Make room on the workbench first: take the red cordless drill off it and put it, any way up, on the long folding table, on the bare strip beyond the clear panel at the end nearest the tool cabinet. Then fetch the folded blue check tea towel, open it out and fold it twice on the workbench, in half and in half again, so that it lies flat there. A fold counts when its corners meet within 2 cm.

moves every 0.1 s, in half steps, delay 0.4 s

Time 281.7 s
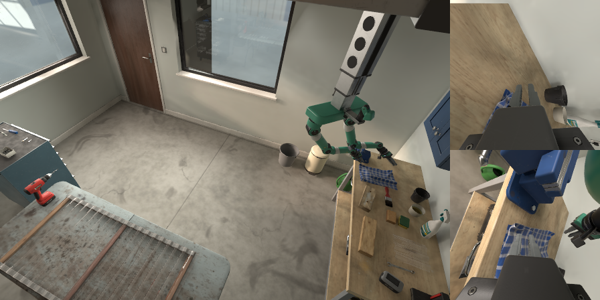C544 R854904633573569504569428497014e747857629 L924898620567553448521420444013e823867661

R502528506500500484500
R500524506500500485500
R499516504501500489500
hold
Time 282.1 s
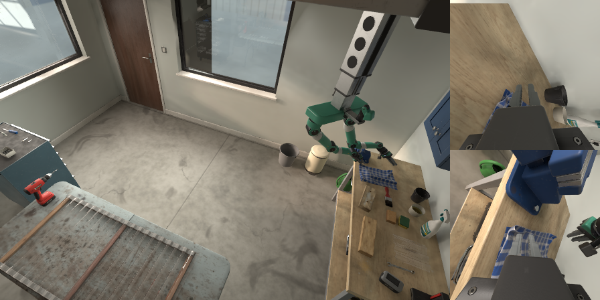C544 R858910633575566504566425501014e754850629 L924898620567553448521420444013e823867661

hold
hold
hold
hold
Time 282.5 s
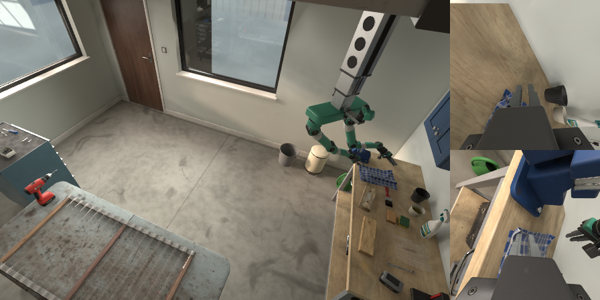C544 R858914634580560504560420500014e753850629 L924898620567553448521420444013e823867661

R500504500
R500506500
R500506500
R500506500
R498508501
R498508501
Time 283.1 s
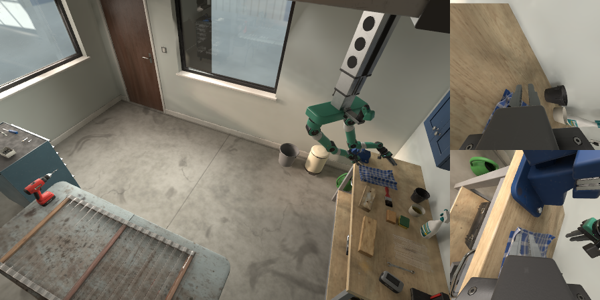C544 R858914634580560504560420500014e753850629 L924898620567553448521420444013e823867661

R498508501
hold
R500500500500500500500
hold
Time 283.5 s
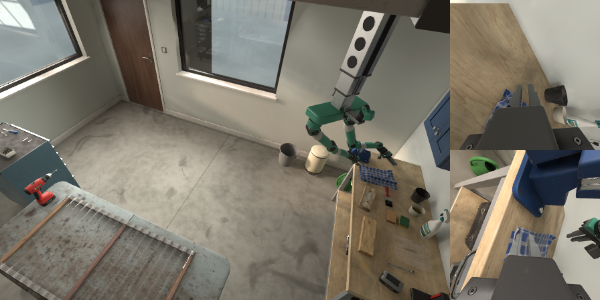C544 R858915634580560504560420500013e755849629 L924898620567553448521420444013e823867661

hold
hold
hold
hold
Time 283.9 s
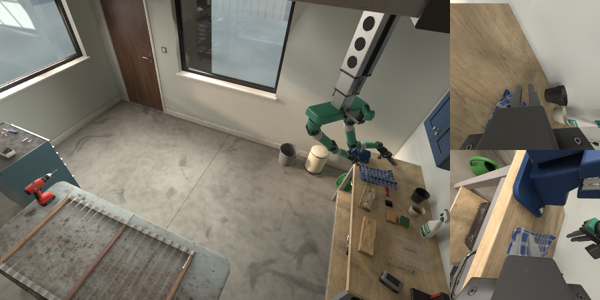C544 R858915634580560504560420500013e755848629 L924898620567553448521420444013e823867661

hold
R498502501
hold
R496504501
R492502502
R489502505
R485502506
R485502506
R487502505
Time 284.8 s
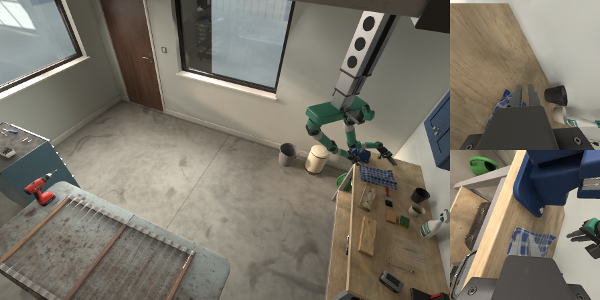C544 R858915634580560504560420500013e755849629 L924898620567553448521420444013e823867661

R489500505
R493498504
R496488501
R498476499
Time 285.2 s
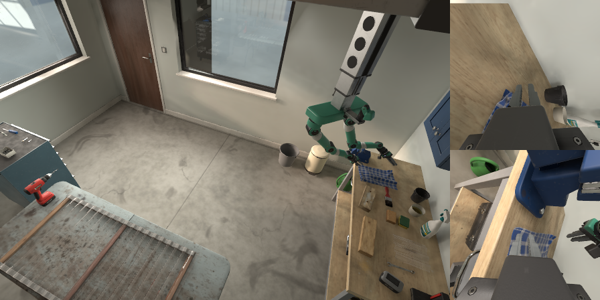C544 R856915635580560504560420500013e751853630 L924898620567553448521420444013e823867661

R497458490
R495444483498500501540 L499500498502500499500
R490436468494498500540 L493504496509506496500
R484436455489494497540 L487506489518512491500
